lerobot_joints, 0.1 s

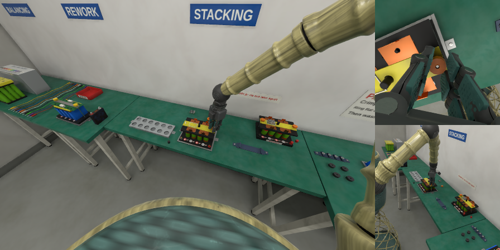R joints 136 11 29 111 -45 -40 101, 680 -57 108, 0 0 -100, -75 -66 -1, 22. Torso joints 592. Camera 131 13 644, 70 12 -70, 17 -99 0
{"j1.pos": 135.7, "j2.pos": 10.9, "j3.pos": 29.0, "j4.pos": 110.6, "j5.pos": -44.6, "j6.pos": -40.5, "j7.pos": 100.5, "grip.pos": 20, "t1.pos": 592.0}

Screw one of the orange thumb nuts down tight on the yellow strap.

{"j1.pos": 138.2, "j2.pos": 6.2, "j3.pos": 24.6, "j4.pos": 110.7, "j5.pos": -35.8, "j6.pos": -36.8, "j7.pos": 120.8, "grip.pos": 15, "t1.pos": 591.7}
